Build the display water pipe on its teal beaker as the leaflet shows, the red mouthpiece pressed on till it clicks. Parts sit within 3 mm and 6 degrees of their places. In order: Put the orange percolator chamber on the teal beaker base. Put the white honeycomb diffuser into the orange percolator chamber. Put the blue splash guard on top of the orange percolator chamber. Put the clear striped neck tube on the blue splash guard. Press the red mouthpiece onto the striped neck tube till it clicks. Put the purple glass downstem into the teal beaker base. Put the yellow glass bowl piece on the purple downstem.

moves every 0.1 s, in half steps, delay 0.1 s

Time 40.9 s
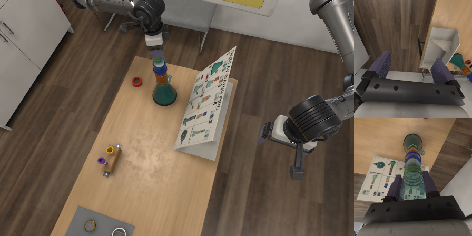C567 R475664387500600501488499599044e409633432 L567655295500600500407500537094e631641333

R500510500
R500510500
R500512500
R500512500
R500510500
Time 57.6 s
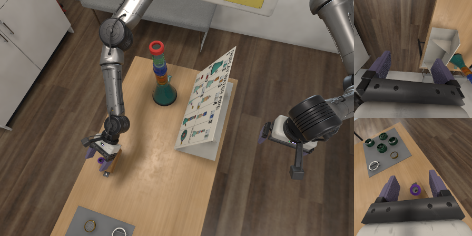C567 R412716294447550431421500561065e439656399 L567655295500600500407500537094e631641333

R502520501
hold
R500502500
hold
hold
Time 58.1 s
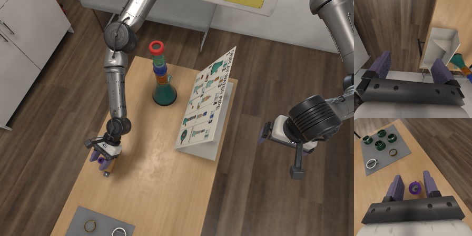C567 R413720294447550431421500561046e442659398 L567655295500600500407500537094e631641333

R500500500500500500474
hold
hold
hold
hold
hold
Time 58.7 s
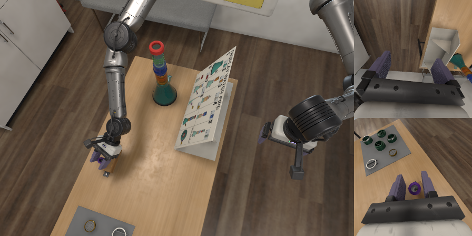C567 R413720294447550431421500561034e442659398 L567655295500600500407500537094e631641333

hold
hold
R500490500500500500494
R500470500
R498448499e467466509
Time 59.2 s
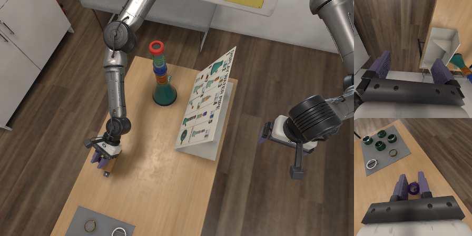C567 R413718294447550431421500561025e441658398 L567655295500600500407500537094e631641333

R498438499e463458509
R502432505499496502500e456458517
R506428517498488508500e445458536
R512428536495478513500
R520436562494472515500
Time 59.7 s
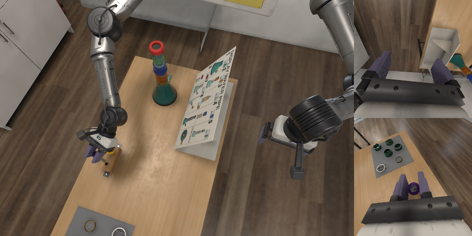C567 R414700296449547428417498556025e430648403 L567654295500600500407500537094e631641333

R528448585493468517500
R533460596493468517500e433474600
R534472599493468517500e444480599
R536480600495468518500e455486601
R536486603495468518500e464492601
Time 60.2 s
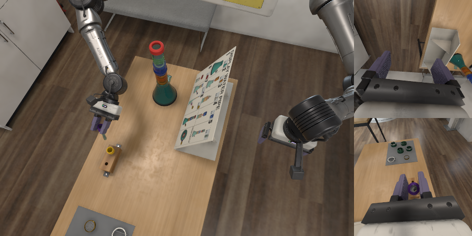C567 R422688320466536413406487531025e412640428 L567655295500600500407500537094e631641333

R539490602493468517500e471490596
R541494603493468517500
R542496601493468517500
R544500602493470517500
R546502602493470517500
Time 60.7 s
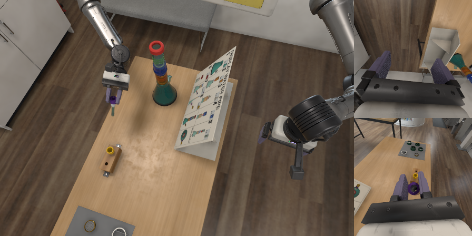C567 R433686348487527404404472505025e405638455 L567655295500600500407500537094e631641333

R548504603493470517500e498484581
R551508602496470516500e500478573
R553510598496470516500
R557512598494470515500
R560514598494470515500
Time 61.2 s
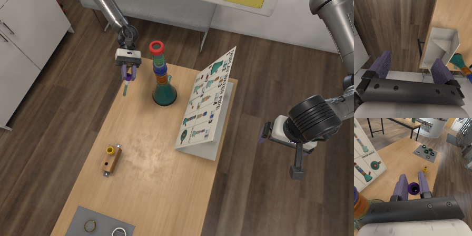C567 R446687375509521403411458482025e404634476 L567655295500600500407500537094e631641333

R561516596496472516500
R565518593496472516500
R568520591494472515500
R575524588494472515500
R580526582494472515500
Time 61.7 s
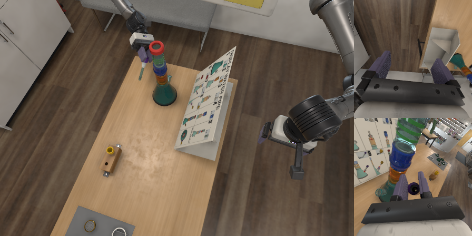C567 R464691400531519407425445464025e406630489 L567655295500600500407500537094e631641333

R584528575497472514500
R590530569497472514500
R591534558497474514500e500544470
R589534541496476511500
R575532521497480510500
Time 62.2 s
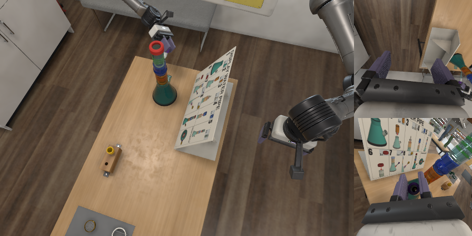C567 R487698418549521415443434451025e407637487 L567655295500600500407500537094e631641333

R547530506498486508500
R523522497
hold
R501502498
hold
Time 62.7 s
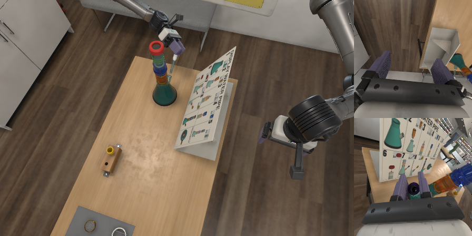C567 R496703419555522419450431447025e408647480 L567655295500600500407500537094e631641333

R500500500500498500500
hold
hold
R498500499
R495500497
R491502495
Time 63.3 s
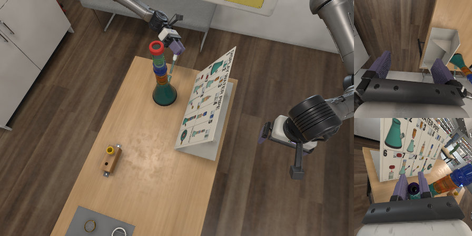C567 R496703419556522420451431447025e408646480 L567655295500600500407500537094e631641333

R494506494
R497508494
R497508494
R495508493
R497508494
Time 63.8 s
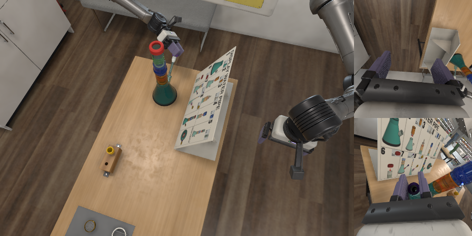C567 R494705417556522420451431447025e408647480 L567655295500600500407500537094e631641333

R498508492
R498508492
R495508493
R495508493
R497508494
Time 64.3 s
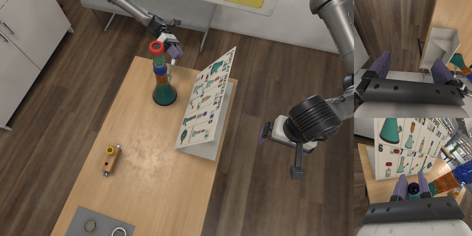C567 R494707415556522420451431447025e408648478 L567655295500600500407500537094e631641333

R498508492
R498508492
R497508494
R497508494
R497508494
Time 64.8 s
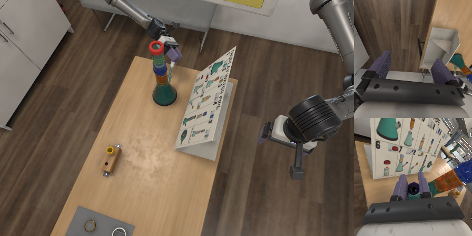C567 R493709413556522420451431447025e408649477 L567655295500600500407500537094e631641333

R495508493
R495508493
R497508494
R498508492
R498508492
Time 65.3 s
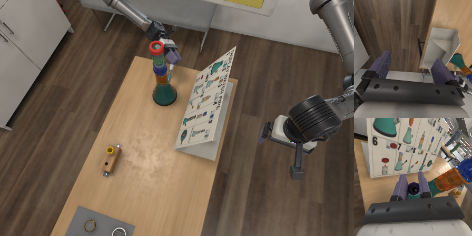C567 R492712411556522420451431447025e408650475 L567655295500600500407500537094e631641333

R497508494
R497508494
R495508493
R496508491
R498508492
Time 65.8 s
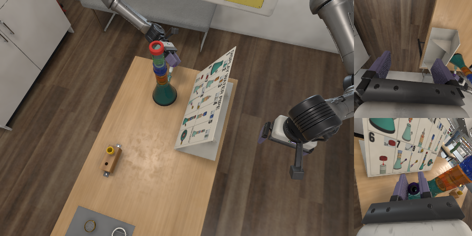C567 R491714409556522420450431447025e409651474 L567655295500600500407500537094e631641333

R497508494
R497508494
R497508494
R498508492
R496508491
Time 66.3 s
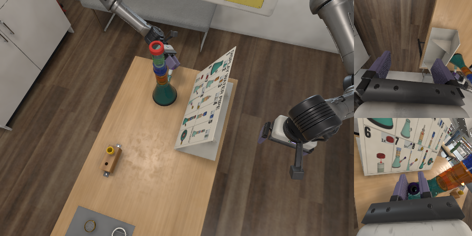C567 R490716407556522420451431447025e409653472 L567655295500600500407500537094e631641333

R495508493
R497508494
R497508494
R497508494
R497508494
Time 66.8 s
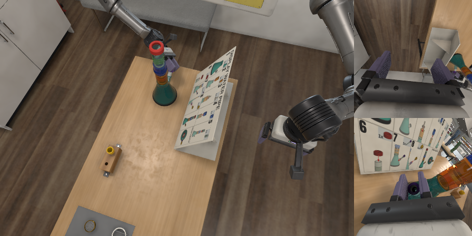C567 R489718405556522420451431447025e409654470 L567655295500600500407500537094e631641333

R498508492
R498508492
R498508492
R498508492
R498508492
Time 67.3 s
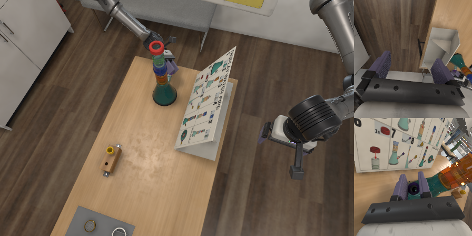C567 R488720403556522420451431447025e410655469 L567655295500600500407500537094e631641333

R498508492
R497506494
hold
hold
R501500498
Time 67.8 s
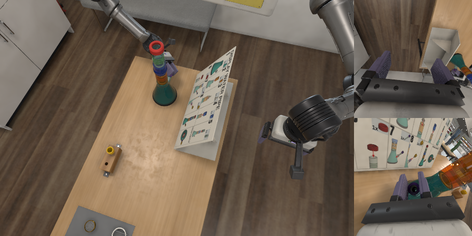C567 R487722402556522420450431447025e410655468 L567655295500600500407500537094e631641333

hold
hold
hold
R500500500
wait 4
R500500500500500500525
hold
hold
hold
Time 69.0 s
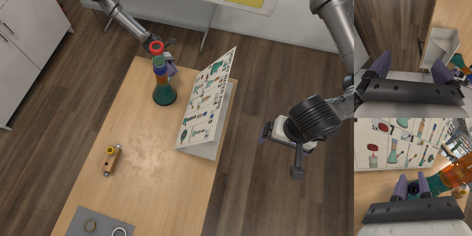C567 R487722402556522420451431447025e410655468 L567655295500600500407500537094e631641333

hold
hold
hold
hold
R503492506
R509480517
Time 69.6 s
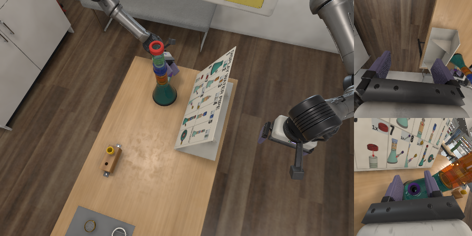C567 R487722402556522420451431447050e410655468 L567655295500600500407500537094e631641333

R501472526502504497500
R484468528506512494500
R460462526508520491500
R435456521510526487500
R420458508512530484500
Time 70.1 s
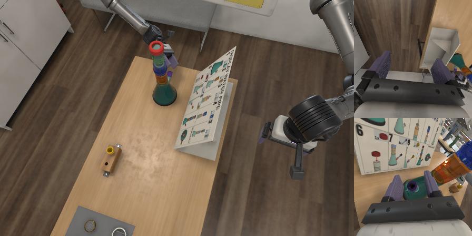C567 R484714408550522416443435449050e408649476 L567655295500600500407500537094e631641333

R412464485512532484500
R415476459512532484500
R420488442512532484500
R430498429512534484500
R438506422511534485500
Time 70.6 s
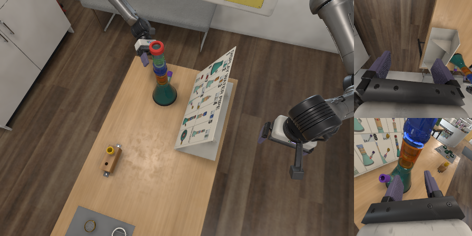C567 R462706402528526408421451462050e406637485 L567655295500600500407500537094e631641333

R447510415511534485500e496520454
R450514413512532484500e496520442
R454516410513532485500
R457516409513534485500
R460518409513534485500
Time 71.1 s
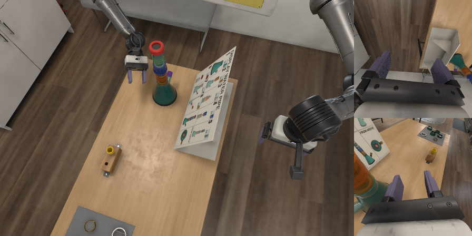C567 R447709379503534406407467485050e406642472 L567655295500600500407500537094e631641333

R461518410513532485500
R462518408513532485500e509518418
R463518406513532485500e512514413
R465518407512534484500e517512413
R464518409512534484500e521510413
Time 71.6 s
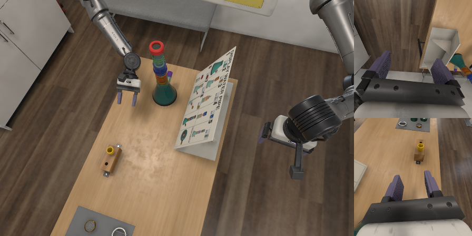C567 R436714354481546413402482511050e408648452 L567655295500600500407500537094e631641333

R465518407513532485500e526506409
R465516407513532485500
R465514407513532485500
R464516409513534485500
R465514411513532485500e550500407
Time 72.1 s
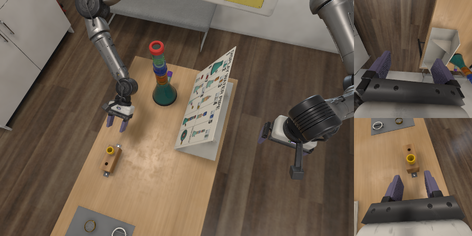C567 R426719329465559428408494539050e415650428 L567655295500600500407500537094e631641333

R466512414511530485500e555498409
R470510431509524489500
R481514457507516492500
R489512478505510496500
R495508493
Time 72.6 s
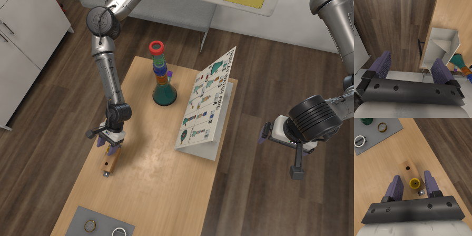C567 R418722309457570443420500560050e428651407 L567655295500600500407500537094e631641333

hold
hold
hold
hold
R499512502
R499522502
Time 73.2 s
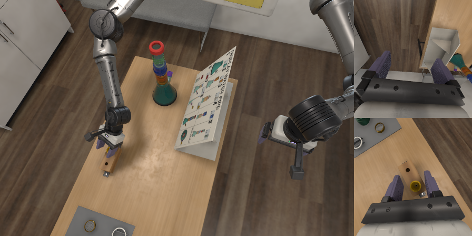C567 R417723308456571444421500562050e430652406 L567655295500600500407500537094e631641333

R501528503
R500526500
R500524500
R500522500
hold
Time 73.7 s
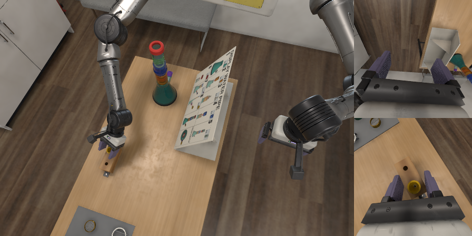C567 R417730308456571444421500562050e433656405 L567655295500600500407500537094e631641333

R500504500
hold
hold
R502500501500500500474
hold
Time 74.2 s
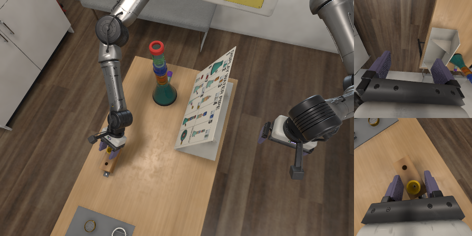C567 R417731308456571444421500562050e434657404 L567655295500600500407500537094e631641333

hold
hold
hold
hold
hold
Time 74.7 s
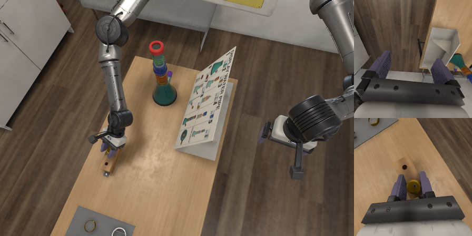C567 R417731309456571444421500562030e434657405 L567655295500600500407500537094e631641333

hold
R498496499
R498480499500500500494
R499462502e478474511
R495464520495500502500e464474523
R494478543491502504500
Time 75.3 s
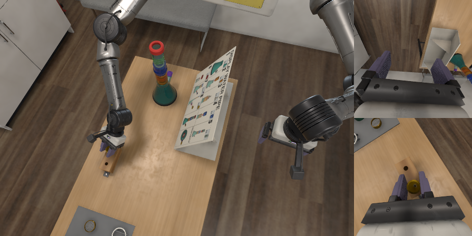C567 R417727309456571444421500562029e431654405 L567655295500600500407500537094e631641333

R494488572486504504500
R497488592482506504500
R497488604481506505500
R500488606480506507500e456504595
R506488604480506507500e465500588
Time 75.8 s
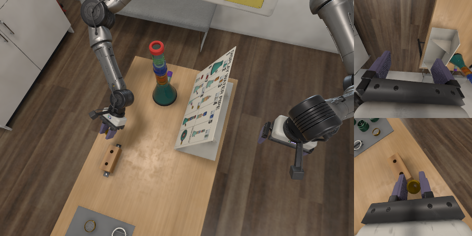C567 R416722329451561437424505564029e418654425 L567655295500600500407500537094e631641333

R510488604480508507500e471500585
R515488605481508505500e476502583
R518488607481506505500e482502582
R524486605481506505500e487500576
R530486602483506506500e492500567
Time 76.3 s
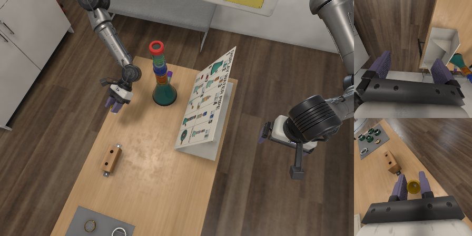C567 R419718357444546431427513567029e410654449 L567655295500600500407500537094e631641333

R537486598483506506500e495502559
R541486599483506506500e498504552
R547486595484506507500e502508545
R554484592485506506500e506512535
R561486587485504506500
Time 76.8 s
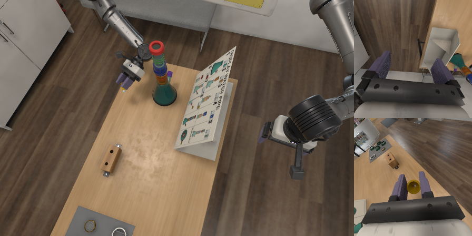C567 R430714384438532428430520568029e409654464 L567655295500600500407500537094e631641333

R569486582485504506500
R577488575485506506500
R584488568485506506500
R591490558486504504500e543574517
R598494550486504504500e560588531
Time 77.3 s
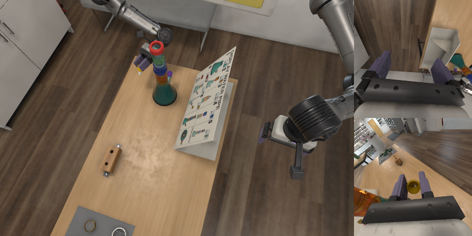C567 R449709405434519427432526568029e414663470 L567655295500600500407500537094e631641333

R604498540488504505500e576598536
R606500527488504505500e589598538
R601504513488504505500e597590540
R586506502491504504500e595574539
R558512491494502503500e574550532
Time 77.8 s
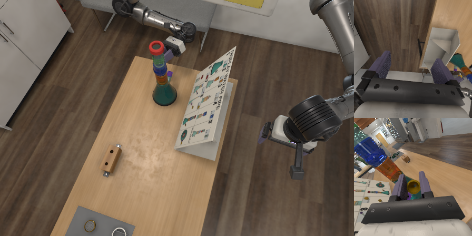C567 R476708414431509428434532568029e434688479 L567655295500600500407500537094e631641333

R530514487e547530522
R510510490e521512512
hold
hold
hold
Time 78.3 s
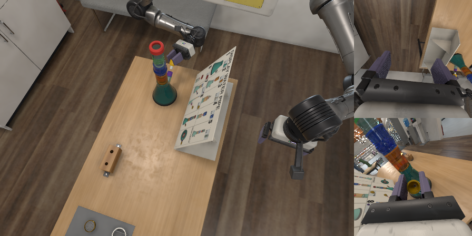C567 R484711412430505429434533567029e446695484 L567655295500600500407500537094e631641333

R499502497
R497504496
R497506494e503502506
R495508493e504502509
R497508494e507502508
R498508492e507500508
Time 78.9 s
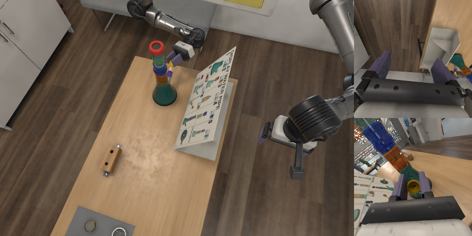C567 R484712411430506429434533567029e447695485 L567655295500600500407500537094e631641333

R498508492e508502511
R497508494e509502512
R496508495e509502512
R497506494e508502511
R497506494
